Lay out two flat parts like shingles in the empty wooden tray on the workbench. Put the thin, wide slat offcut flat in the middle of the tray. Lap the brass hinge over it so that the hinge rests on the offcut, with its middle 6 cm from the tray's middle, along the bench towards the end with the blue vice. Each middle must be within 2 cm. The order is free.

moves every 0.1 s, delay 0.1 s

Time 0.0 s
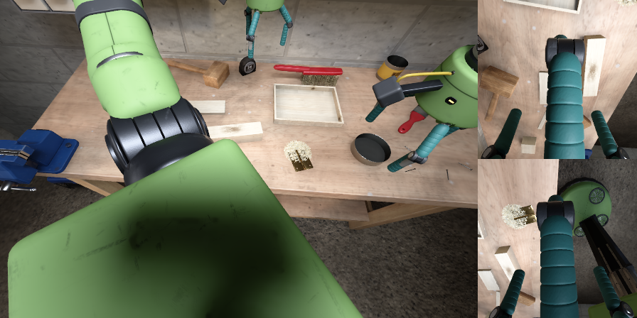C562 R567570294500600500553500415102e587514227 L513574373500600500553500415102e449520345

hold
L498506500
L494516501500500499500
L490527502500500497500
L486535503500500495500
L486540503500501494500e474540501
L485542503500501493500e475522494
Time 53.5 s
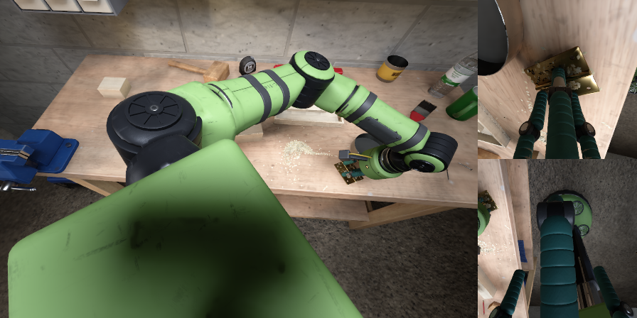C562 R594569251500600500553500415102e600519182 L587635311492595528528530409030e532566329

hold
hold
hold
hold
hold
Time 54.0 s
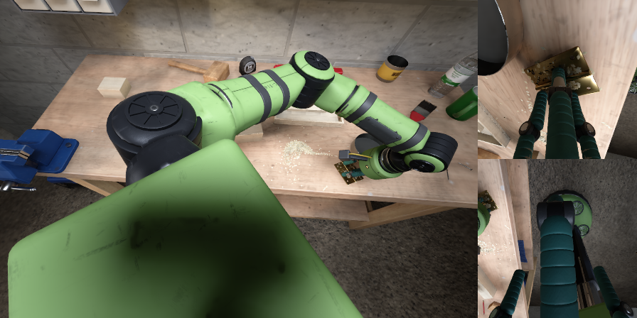C562 R594569251500600500553500415102e600519182 L587635311492595528528530409030e532566329

hold
hold
hold
hold
hold
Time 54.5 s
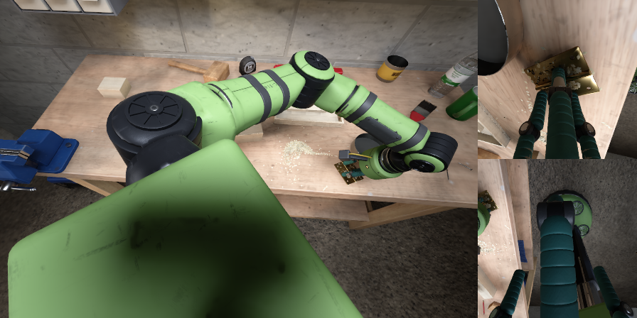C562 R594569251500600500553500415102e600519182 L587635311492595528528530409030e532566329

hold
hold
hold
hold
hold
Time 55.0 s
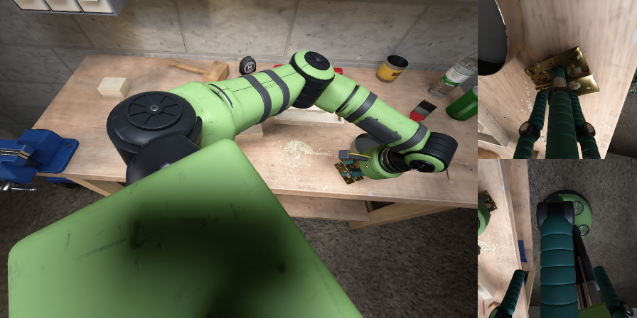C562 R594569251500600500553500415102e600519182 L587635311492595528528530409030e532566329

hold
hold
hold
hold
hold
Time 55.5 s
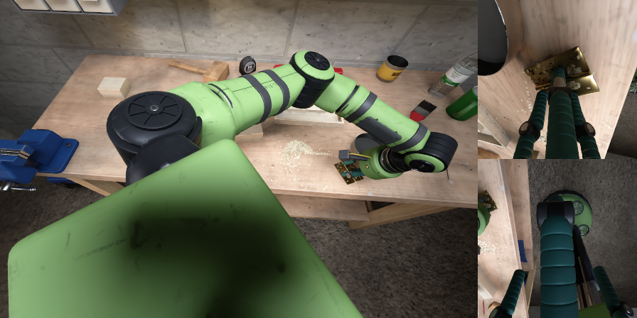C562 R594569251500600500553500415102e600519182 L587635311492595528528530409030e532566329

hold
hold
hold
hold
hold
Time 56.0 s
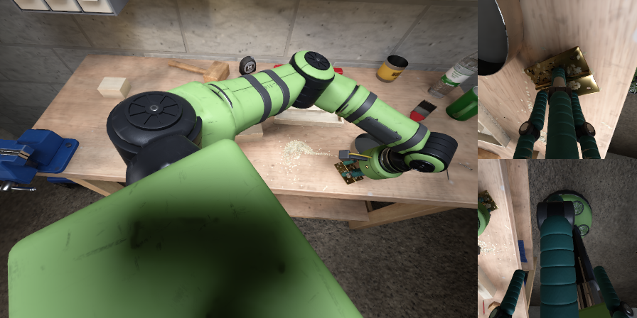C562 R594569251500600500553500415102e600519182 L587635311492595528528530409030e532566329

hold
hold
hold
hold
hold
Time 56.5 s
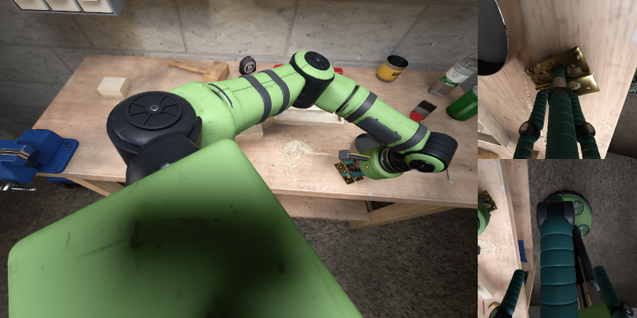C562 R594569251500600500553500415102e600519182 L587635311492595528528530409030e532566329

hold
hold
hold
hold
hold
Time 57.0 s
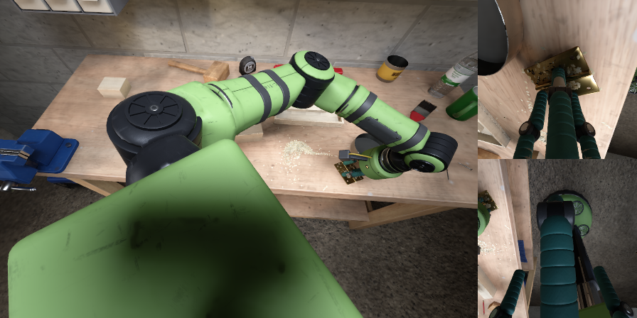C562 R594569251500600500553500415102e600519182 L587635311492595528528530409030e532566329

hold
hold
hold
hold
hold
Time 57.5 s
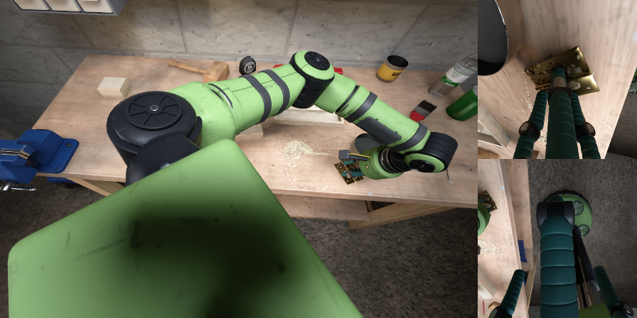C562 R594569251500600500553500415102e600519182 L587635311492595528528530409030e532566329

L500497500498502500500
L499493500496505501540
L498491499492510502540
L497492498488514503540
L496495497485517504540
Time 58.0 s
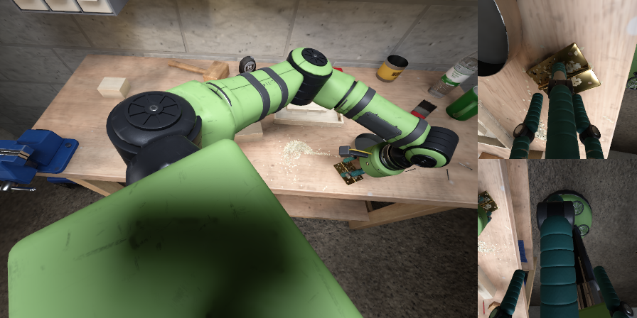C562 R593569251500600500553500415102e600519182 L586633311492596525523527406043e531565330

L495498497484518504536
L494500497484519504500
L494501498484519504500
L493501497485518504500
L493502497486517504500
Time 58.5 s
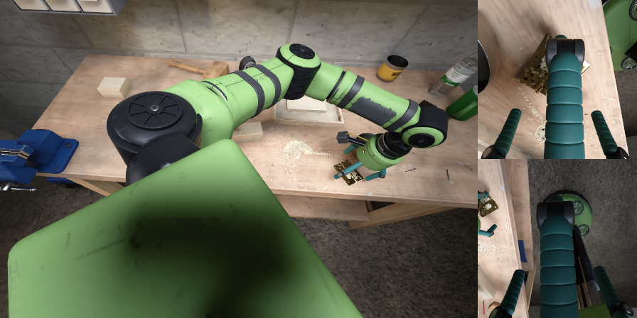C562 R594569251500600500553500415102e600519182 L584632310490599507498506400102e527566335

L495501498490512503500
hold
L499500500
hold
hold
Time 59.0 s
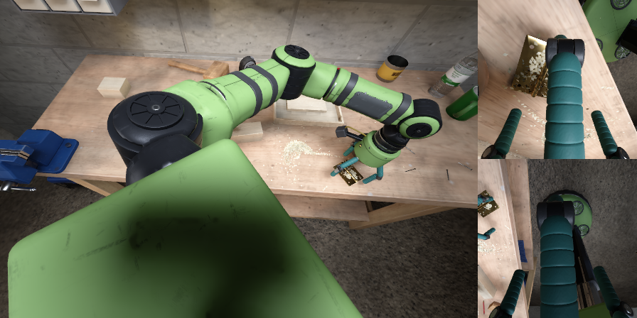C562 R594569251500600500553500415102e600519182 L583632309487599495482493402102e525567336

hold
hold
hold
hold
hold
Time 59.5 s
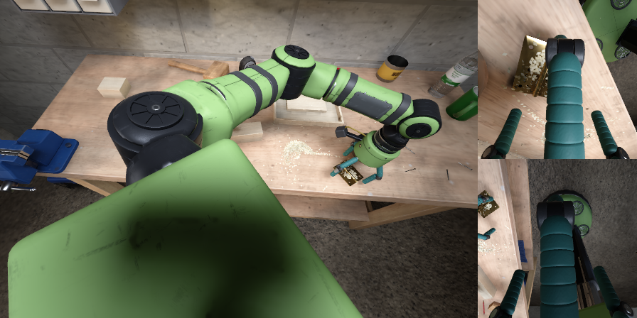C562 R594569251500600500553500415102e600519182 L583632309487599495482493402102e525567336

hold
hold
hold
hold
hold
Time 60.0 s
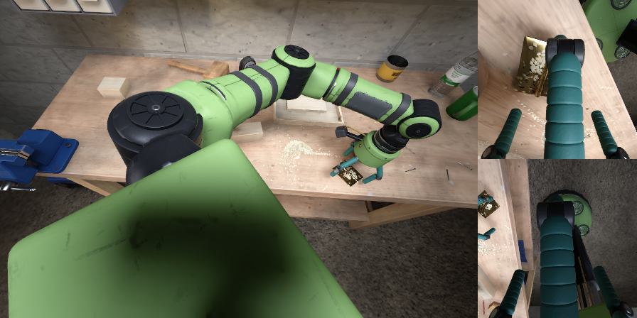C562 R594569251500600500553500415102e600519182 L583632309487599495482493402102e525567336

hold
hold
hold
hold
hold
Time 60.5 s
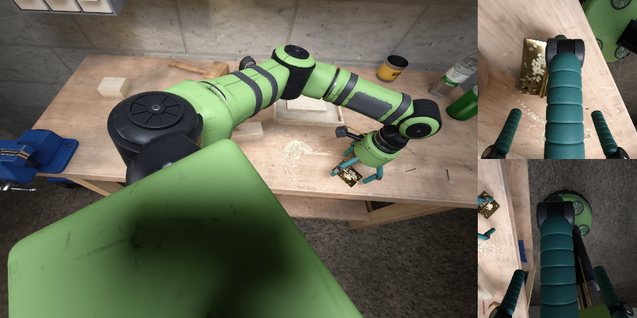C562 R594569251500600500553500415102e600519182 L583632309487599495482493402102e525567336

hold
hold
hold
hold
hold
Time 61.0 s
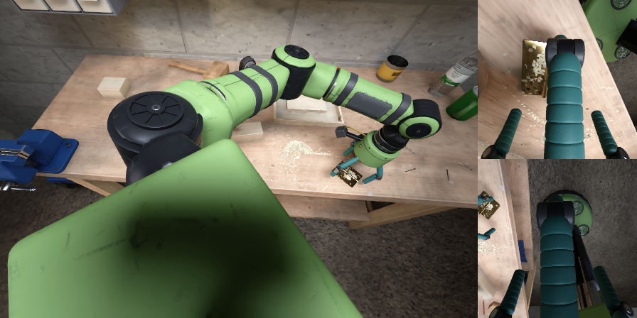C562 R594569251500600500553500415102e600519182 L583632309487599495482493402102e525567336

hold
hold
hold
hold
hold
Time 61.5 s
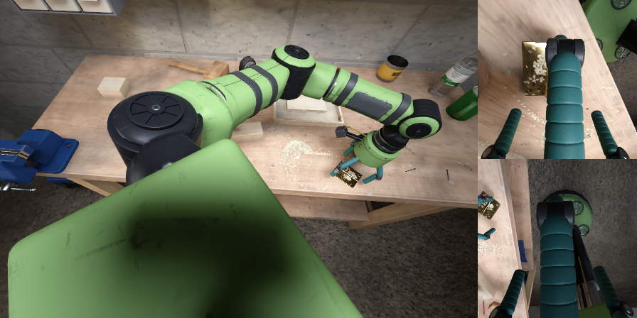C562 R594569251500600500553500415102e600519182 L583632309487599495482493402102e525567336

hold
hold
hold
hold
hold
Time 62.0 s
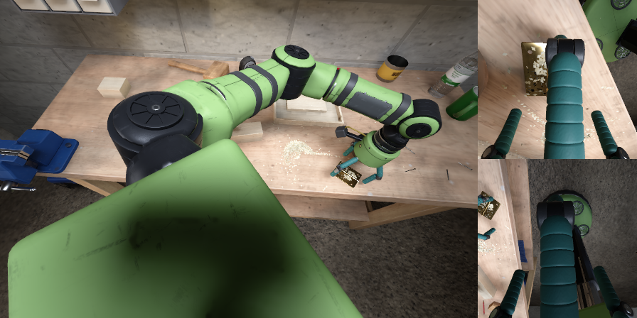C562 R594569251500600500553500415102e600519182 L583632309487599495482493402102e525567336

hold
hold
hold
hold
hold
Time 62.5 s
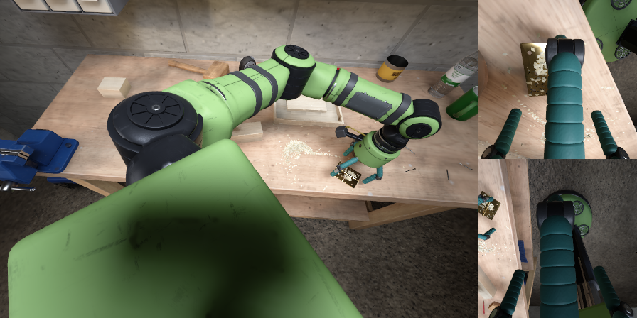C562 R594569251500600500553500415102e600519182 L583632309487599495482493402102e525567336

hold
hold
hold
hold
hold
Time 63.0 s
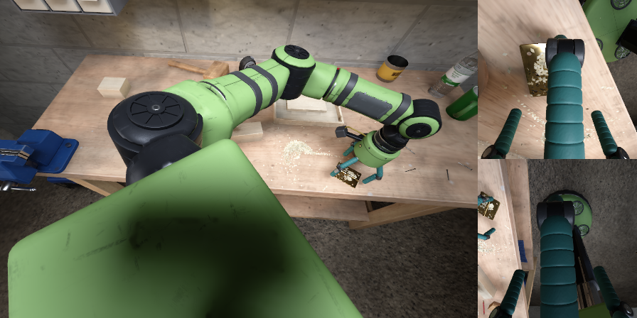C562 R594569251500600500553500415102e600519182 L583632309487599495482493402102e525567336

hold
hold
hold
hold
hold
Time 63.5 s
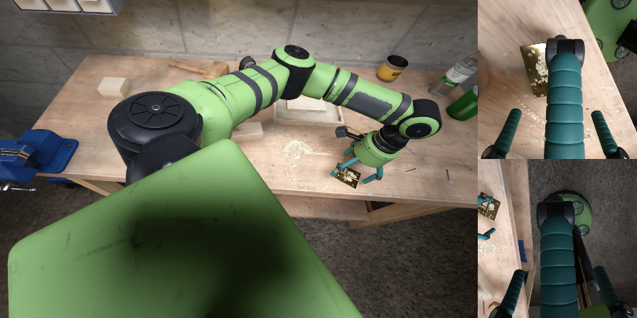C562 R594569251500600500553500415102e600519182 L583632309487599495482493402102e525567336

hold
hold
hold
hold
hold
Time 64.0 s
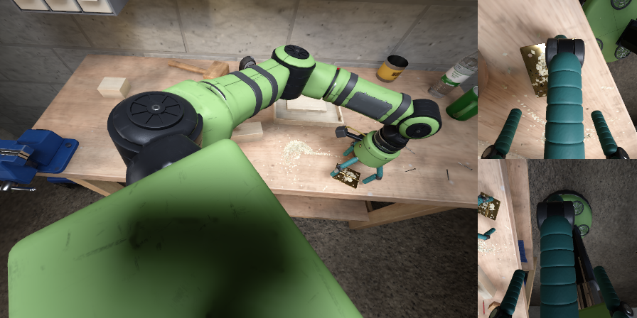C562 R594569251500600500553500415102e600519182 L583632309487599495482493402102e525567336

hold
hold
hold
hold
hold
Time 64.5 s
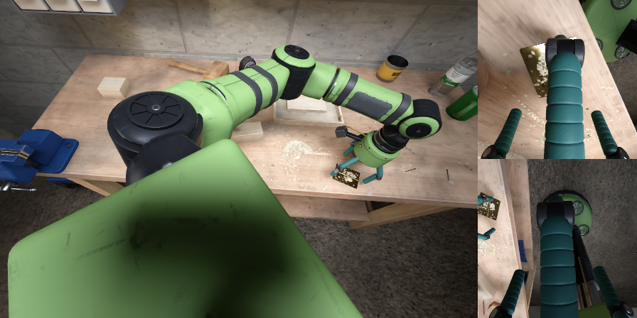C562 R594569251500600500553500415102e600519182 L583632309487599495482493402102e525567336

hold
hold
hold
hold
hold
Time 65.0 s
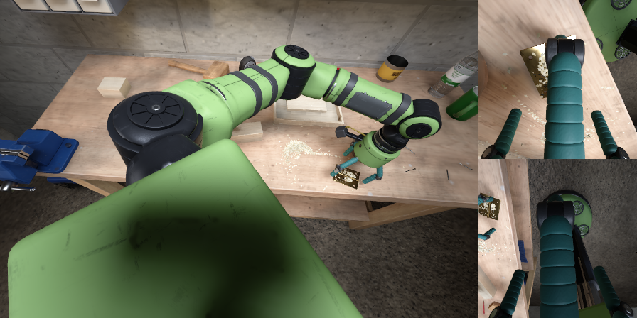C562 R594569251500600500553500415102e600519182 L583632309487599495482493402102e525567336

hold
hold
hold
hold
hold
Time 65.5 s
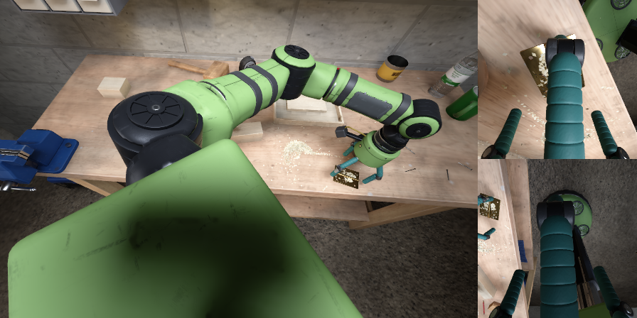C562 R594569251500600500553500415102e600519182 L583632309487599495482493402102e525567336

hold
hold
hold
hold
hold
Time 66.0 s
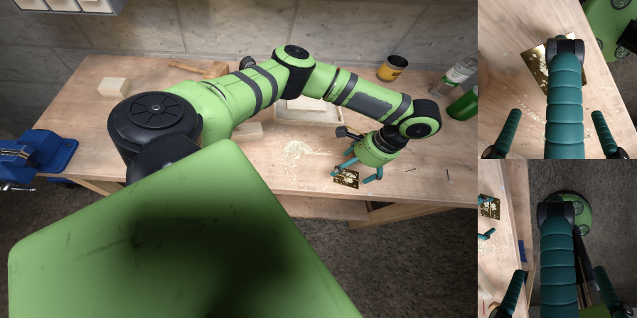C562 R594569251500600500553500415102e600519182 L583632309487599495482493402102e525567336

hold
hold
hold
hold
L500500498500493500460
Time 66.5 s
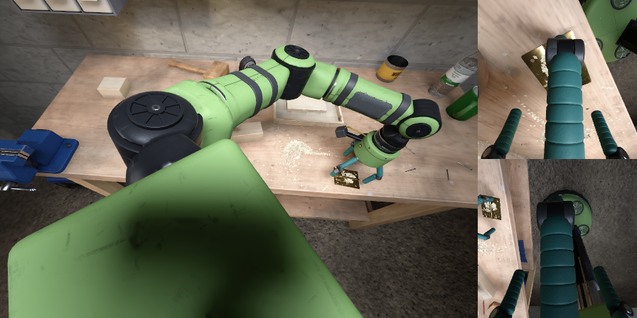C562 R594569251500600500553500415102e600519182 L583632309487599495482493402102e525567336

L501500495500486500460
L501500494500479500460e499500501
L501500494500477500500e499500501
L501500494500476500500e497500502
L501500494500475500500e497501502
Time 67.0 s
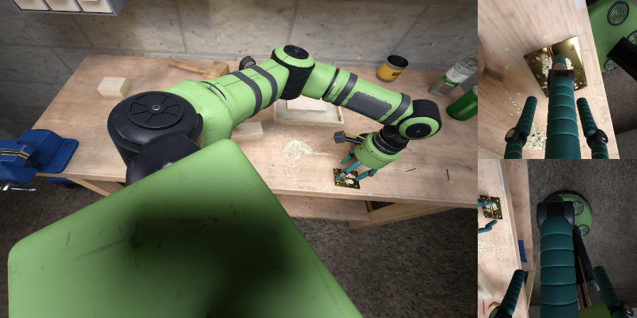C562 R594569251500600500553500415102e600519182 L583632307488599493504493400060e525567336

L501501494500475500500
L501501494500475500500
L501501494500476500500
L501500494500476500500
L501500495500476500500
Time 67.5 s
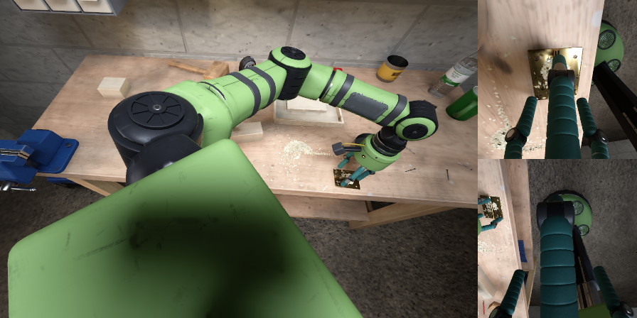C562 R594569251500600500553500415102e600519182 L583633305491599489538493408060e524568337

L501501495500476500500
L501505495500480500500
L501508496500485500500
L501507497500491500500
hold
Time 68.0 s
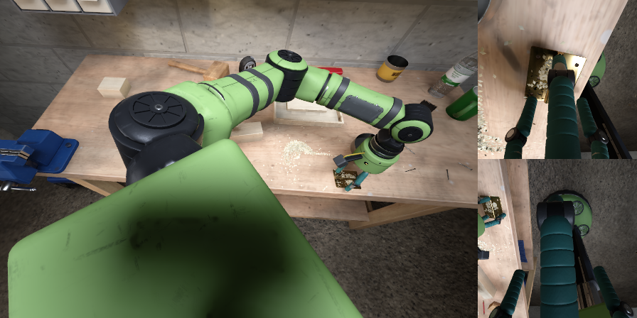C562 R594569251500600500553500415102e600519182 L584634303495599487562493422060e523570337

hold
hold
hold
hold
hold
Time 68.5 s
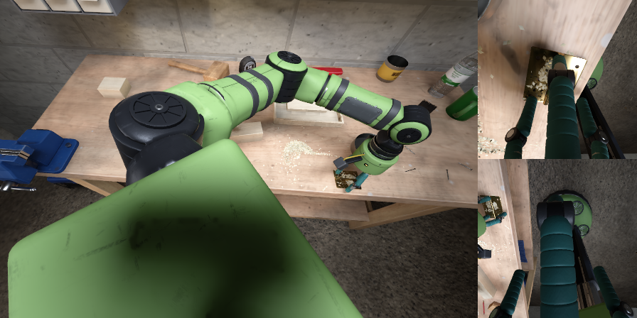C562 R594569251500600500553500415102e600519182 L584635303495599487564493424060e523571337

hold
hold
hold
hold
hold
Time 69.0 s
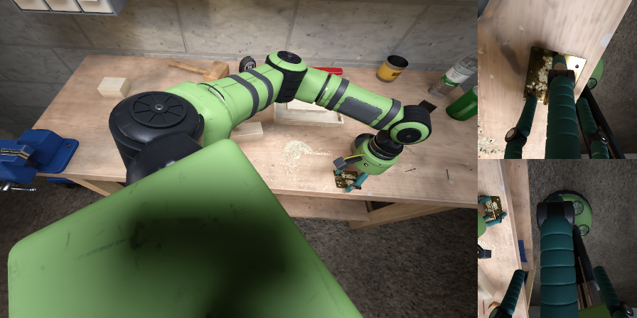C562 R594569251500600500553500415102e600519182 L584635303495599487564493424060e523571337

hold
hold
hold
hold
hold
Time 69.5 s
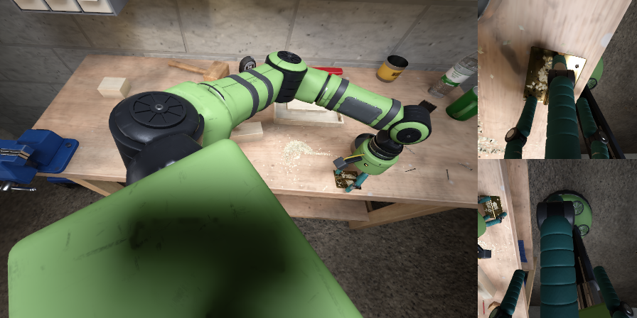C562 R594569251500600500553500415102e600519182 L584635303495599487564493424060e522571337

hold
hold
hold
hold
hold
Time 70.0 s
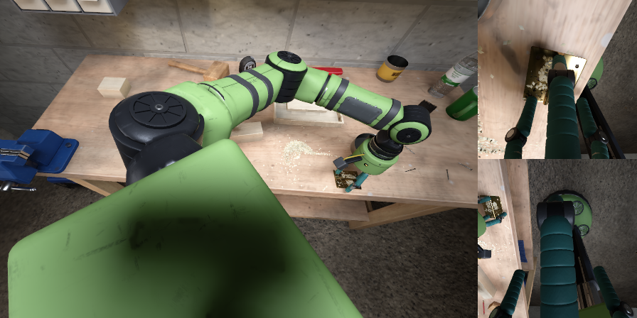C562 R594569251500600500553500415102e600519182 L584635303495599487564493424060e523571337

hold
hold
hold
hold
hold
